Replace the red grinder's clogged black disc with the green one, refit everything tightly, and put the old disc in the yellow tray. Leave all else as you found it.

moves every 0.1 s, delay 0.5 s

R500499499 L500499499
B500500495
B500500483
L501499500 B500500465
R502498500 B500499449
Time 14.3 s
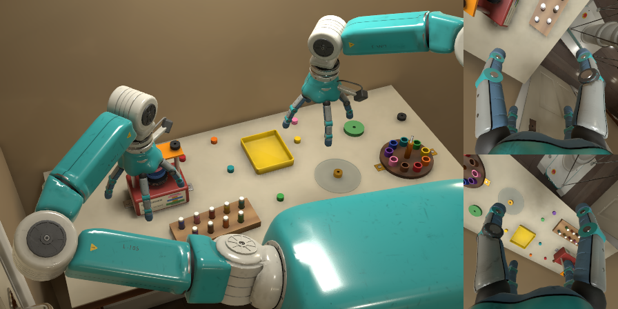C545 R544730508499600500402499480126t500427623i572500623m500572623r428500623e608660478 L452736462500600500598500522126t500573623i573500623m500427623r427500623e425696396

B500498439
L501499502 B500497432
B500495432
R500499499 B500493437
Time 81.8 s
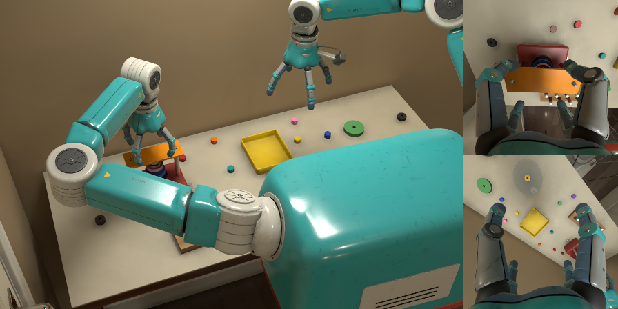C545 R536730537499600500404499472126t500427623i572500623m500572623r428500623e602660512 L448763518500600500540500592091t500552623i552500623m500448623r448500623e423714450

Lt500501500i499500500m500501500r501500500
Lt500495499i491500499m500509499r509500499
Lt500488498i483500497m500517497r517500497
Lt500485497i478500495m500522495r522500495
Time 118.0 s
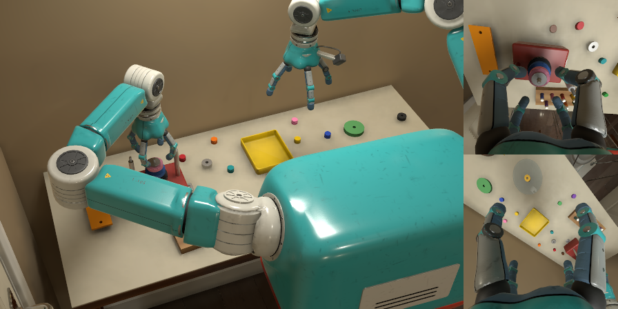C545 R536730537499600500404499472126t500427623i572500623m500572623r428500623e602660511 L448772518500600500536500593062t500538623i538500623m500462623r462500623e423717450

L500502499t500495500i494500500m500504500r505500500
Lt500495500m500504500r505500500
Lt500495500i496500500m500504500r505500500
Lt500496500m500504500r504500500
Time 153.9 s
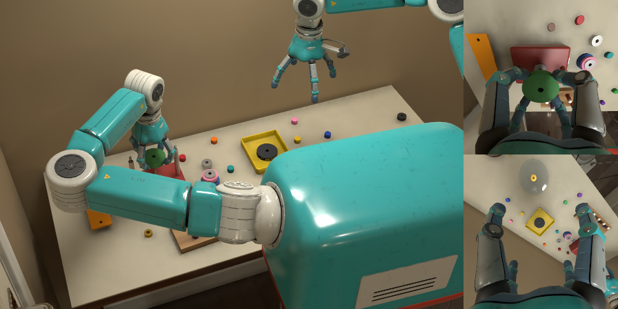C545 R539730543499600500403499474126t500427623i572500623m500572623r428500623e605660516 L448770518500600500541500591053t500532622i533500622m500466623r466500623e422718450

L500511499i488502497r512502497
L501518499i488502497r512502497
L501523500i488502497r512502497
L500523500i488502497r512502497
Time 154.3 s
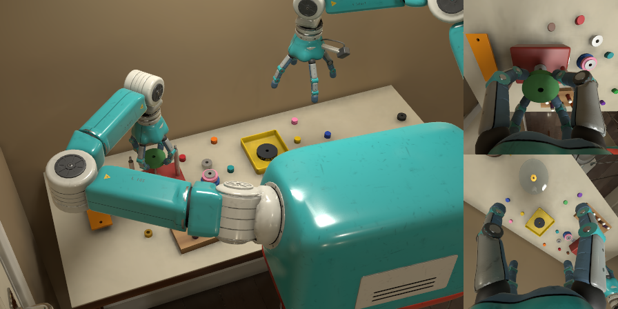C545 R539730543499600500403499474126t500427623i572500623m500572623r428500623e605660516 L448770518500600500541500591053t500532622i532500622m500466623r466500623e422718450

L500519499i488502497r512502497
L501513499i488502497r512502497
L500508499500500500500t500494499i491502498m500508498r509502498
L500504499t500498499i497501499m500503499r503501499
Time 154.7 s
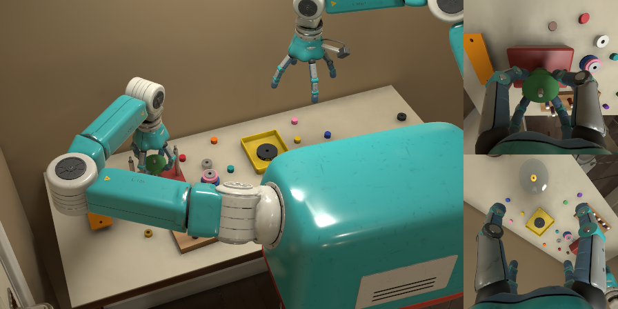C545 R539730543499600500403499474126t500427623i572500623m500572623r428500623e605660516 L448778518500600500541500591053t500532622i533500622m500466623r466500623e422722450

L500502499t500501500i501500500m500499500r499500500
Lt500502500i502500500m500498500r498500500
Lt500503500i503500500m500497500r497500500
Lt500504500i504500500m500496500r496500500
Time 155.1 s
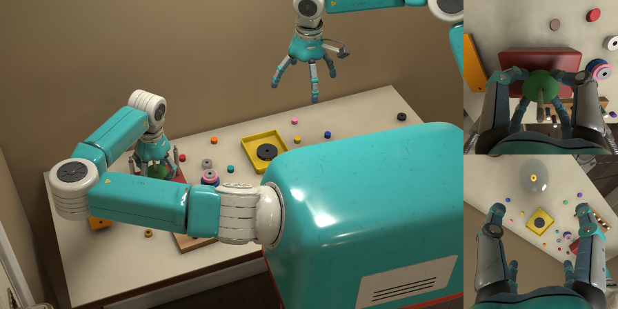C545 R539730543499600500403499474126t500427623i572500623m500572623r428500623e605660516 L448785518500600500541500591053t500533623i533500622m500466623r466500623e422725451

Lm500497500r497500500
Lt500503500i503500500
hold
L500497500
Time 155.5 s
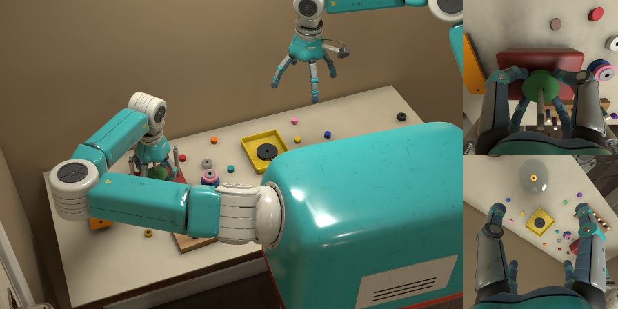C545 R539730543499600500403499474126t500427623i572500623m500572623r428500623e605660516 L448786518500600500541500591058t500535623i535500623m500464623r464500623e422725451

L500494500m500499500
L501490499i501500501r499500501
L501482499
L500472498t500496500i496500500m500504500r504500500
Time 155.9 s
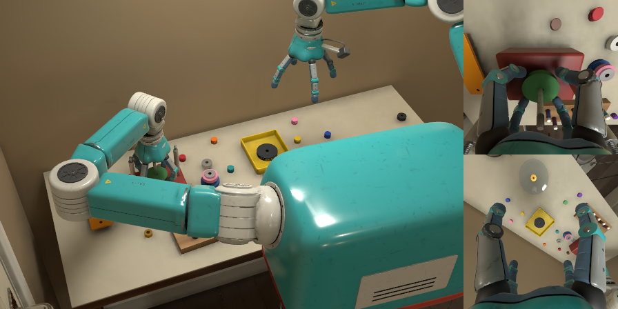C545 R539730543499600500403499474126t500427623i572500623m500572623r428500623e605660516 L448786518500600500541500591064t500539623i538500623m500461623r461500623e422725451

L499458494t500489501i488500500m500512501r512500500
L499448489t500489501i488500500r512500500
L498451478t500488500i488500500m500512500r512500500
L496464468t500497499i495500499m500505499r505500499
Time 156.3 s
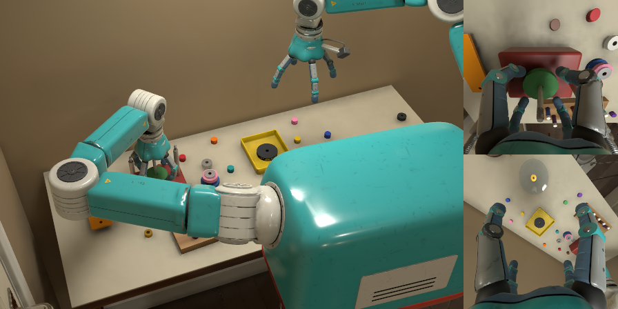C545 R539730543499600500403499474126t500427623i572500623m500572623r428500623e605660516 L448782518500600500541500591065t500539623i540500623m500461623r460500623e422723451

L495489458t500493498i490500497m500510497r510500497
L495513454t500499500i499500500m500501500r501500500
L495533456t500496499i495500499m500505499r505500499
L496545464t500499501i500500501m500500501r500500501
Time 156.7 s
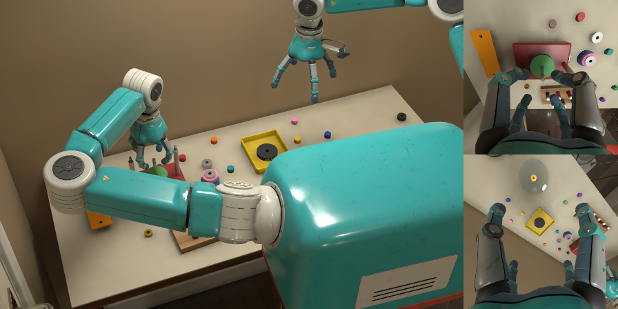C545 R539730543499600500403499474126t500427623i572500623m500572623r428500623e605660516 L447763513500600500541500591043t500528623i528500623m500472624r472500623e422714445

L497550474t500498499i497500499m500503499r503500499
L498548483t500500501i501500501m500499501r499500501
L499538491
L500525496t500501501
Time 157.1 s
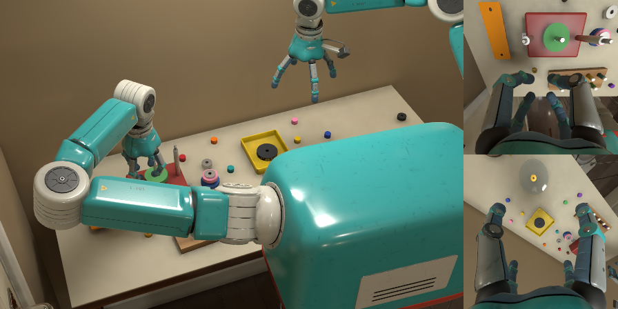C545 R539730543499600500403499474126t500427623i572500623m500572623r428500623e605660516 L445766495500600500541500591033t500523622i523500622m500477622r477500622e423703426

L500516498500500500500
L500509500
L500505500
L501502499
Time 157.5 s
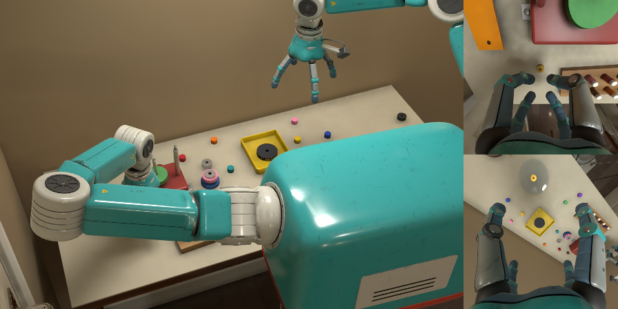C545 R539730543499600500403499474126t500427623i572500623m500572623r428500623e605660516 L444787486500600500541500591031t500522623i522500623m500478623r478500623e424705423

L501500499
hold
hold
L500506500
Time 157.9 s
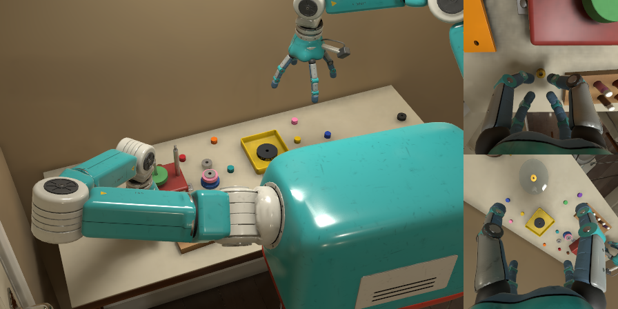C545 R539730543499600500403499474126t500427623i572500623m500572623r428500623e605660516 L444792486500600500541500591032t500523623i523500623m500477623r477500623e423708424

L500513500
L500518500e498509508
L500519500e498511508
L501515500
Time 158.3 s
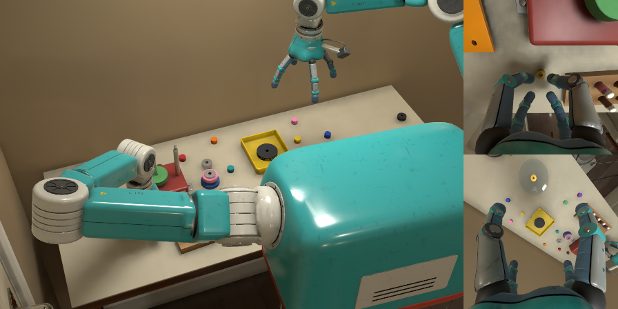C545 R539730543499600500403499474126t500427623i572500623m500572623r428500623e605660516 L444792486500600500541500591032t500523623i523500623m500477623r477500623e423708424

L500510498t500496500i496500500m500504500r504500500
L500505499t500495500i495500500m500505500r505500500
L500503500t500495500m500505500
Lt500495500i495500500m500505500r505500500
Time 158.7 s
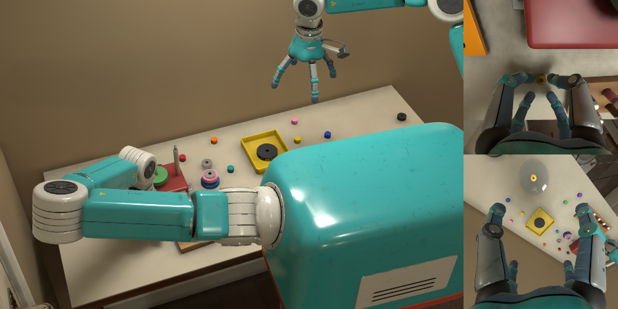C545 R539730543499600500403499474126t500427623i572500623m500572623r428500623e605660516 L444800486500600500542500591032t500523623i523500623m500477623r477500623e422712427

Lt500495500i495500500m500505500r505500500
Lt500499500i499500500m500501500r501500500
Lt500496498i494500497m500507497r506500497
Lt500493496i490500495m500511495r510500495
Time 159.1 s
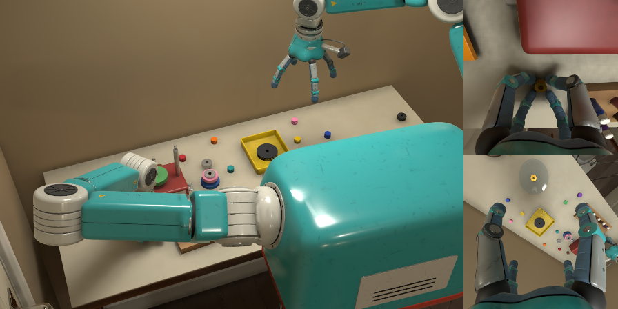C545 R539730543499600500403499474126t500427623i572500623m500572623r428500623e605660516 L444804486500600500542500591024t500518623i519500623m500481623r481500623e421715427

L501496499
L501490499m500509496
L500482499i492500497
L500473500
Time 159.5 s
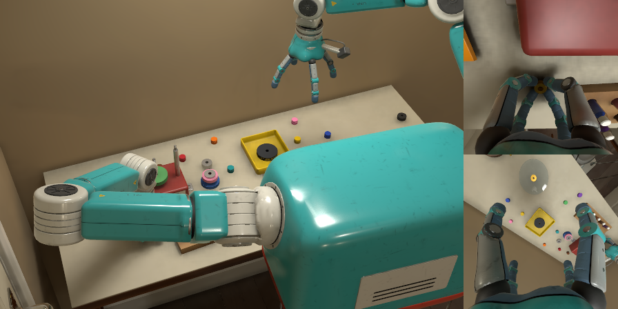C545 R539730543499600500403499474126t500427623i572500623m500572623r428500623e605660516 L444804486500600500542500591017t500515623i515500623m500484623r484500623e421715427

L500459501
L500448502
L502442510
L503444520
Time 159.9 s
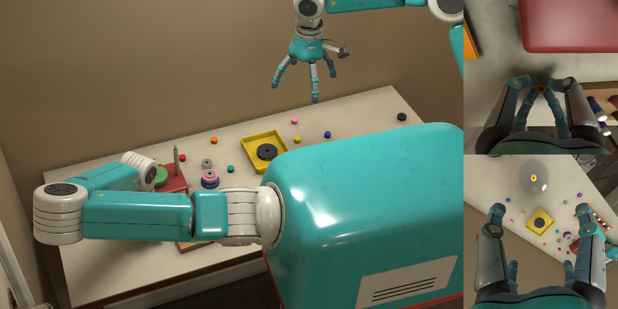C545 R539730543499600500403499474126t500427623i572500623m500572623r428500623e605660516 L444800486500600500541500591015t500514622i514500622m500485623r486500622e422712426

L504454534
L505465546
L506479550e494526552
L506491548
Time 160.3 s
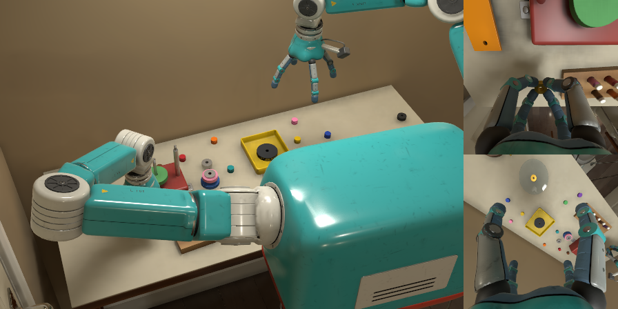C545 R539730543499600500403499474126t500427623i572500623m500572623r428500623e605660516 L445776490500600500541500591015t500514622i514500623m500485623r486500622e424703423

L505500536
L504505522
L502506510
L501506502
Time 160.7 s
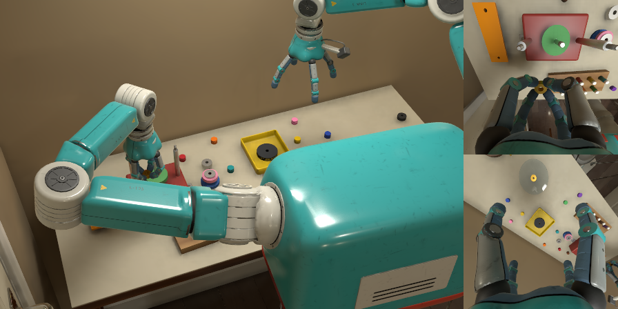C545 R539730543499600500403499474126t500427623i572500623m500572623r428500623e605660516 L446764506501600500541500591015t500514622i514500623m500485623r486500622e422711438

L500505499
L500503499
hold
hold
